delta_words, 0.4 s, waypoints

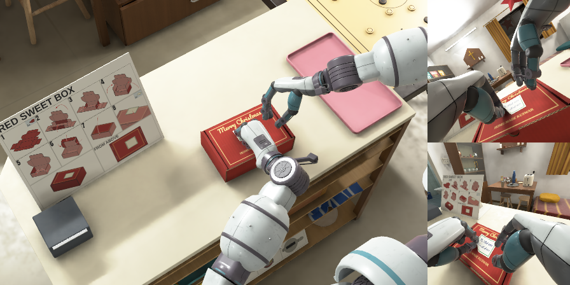R 186 1502 970, -35 84 -42, -71 5 70, 20, tips 21 37 153, 30 78 154, 6 78 154. L 102 1526 913, -29 86 43, 48 52 -71, 0, tips 22 -50 153, 25 -65 155, 8 -56 78. Base. Camera 1627, 1 86 51, 100 -1 0

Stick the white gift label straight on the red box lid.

R left 42 down 11 near 25 cw 6 tipright 7 open 1t500500499i500500499m500500500 L right 0 tipaway 0t504489497i502512496m500500500 B500500500
